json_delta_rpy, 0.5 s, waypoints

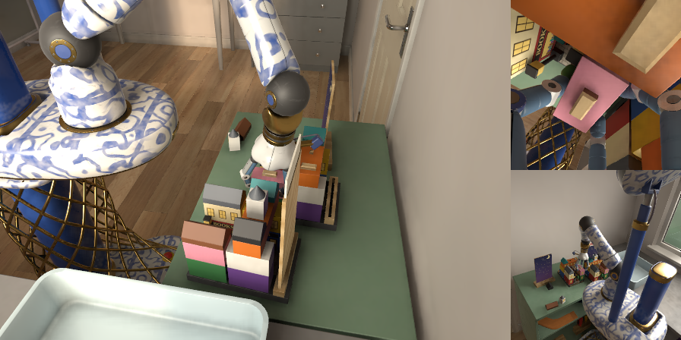R 461 -97 114, -14 19 -97, -18 -97 -17, 49, tips 0 -38 147, 26 16 146, -23 16 146. Base. Camera 487 -688 649, -7 76 -65, 100 7 -1

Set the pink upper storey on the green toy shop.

{"arm": {"position": {"x": -0.3, "y": 0.2, "z": -0.9}, "grip": 0.43, "thumb": {"thumb_x": 0.0, "thumb_y": -7.4, "thumb_z": -0.3}, "index": {"index_x": 7.3, "index_y": 4.0, "index_z": 0.2}, "middle": {"middle_x": -8.6, "middle_y": 4.9, "middle_z": 0.5}}}
